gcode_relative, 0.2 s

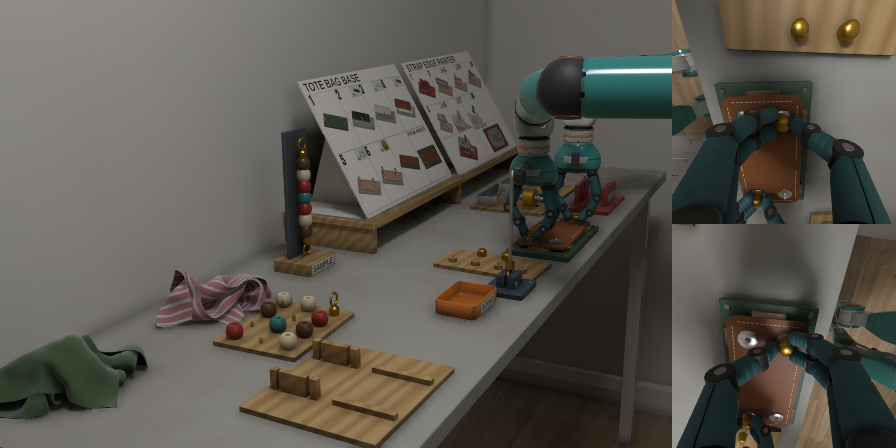R 388 -181 45, -1 1 -100, -100 2 1, 11, tips 0 -14 145, 12 13 147, -12 13 147. L 458 -47 46, -1 0 -100, 97 -25 0, 13, tips 0 15 146, 12 -14 147, -12 -15 146. Base. Camera 273 1489 484, 34 -90 -27, -94 -35 -3

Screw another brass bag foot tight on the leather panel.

T1 G91 G1 X-0.1 Y0.3 Z-1.8 A-0.1 B0.0 C23.2 S0.0
T1 M100 (thumb) 0.0 18.4 -8.9
T1 M100 (index) 0.0 -15.6 -6.0
T1 M100 (middle) 0.0 -15.6 -6.0
T2 G91 G1 X0.0 Y0.0 Z0.0 A-0.1 B-0.1 C23.3 S0.0
T2 M100 (thumb) 0.0 -1.7 -0.9
T2 M100 (index) 0.0 -0.3 -1.0
T2 M100 (middle) 0.0 -0.2 0.0
